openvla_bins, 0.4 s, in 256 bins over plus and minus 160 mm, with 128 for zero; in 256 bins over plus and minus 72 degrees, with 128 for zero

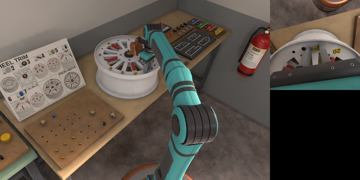R 70 -121 1206, -8 71 70, -65 50 -58, 28. Base. Camera 919, 8 -71 -70

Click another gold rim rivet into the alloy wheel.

110 125 97 128 128 128 64 128 128 128
